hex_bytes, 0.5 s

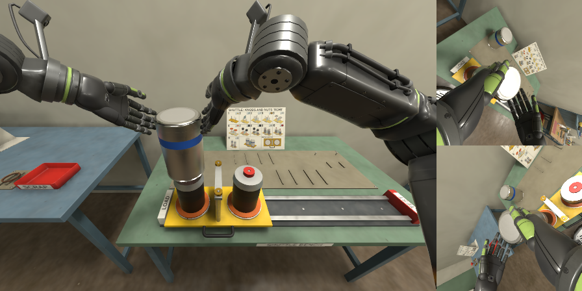R -87 101 335, -96 12 24, 25 72 65, 30, tips 56 104 74, 27 143 97, 4 154 101, -18 145 98, -40 123 85. L -136 105 337, 95 14 26, 28 -71 -65, 30, tips 55 -104 74, 27 -144 96, 4 -153 102, -17 -145 98, -40 -122 87. Base. Head 0 34. Camera 622, 0 57 82, 100 0 0

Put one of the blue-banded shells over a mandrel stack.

67F9B5815800800800D848008008008008008008027F180580880A7F280080080067865E8458017F87E7D8A8008008008008008008077EF8087E67F07EA800800800800800800800800
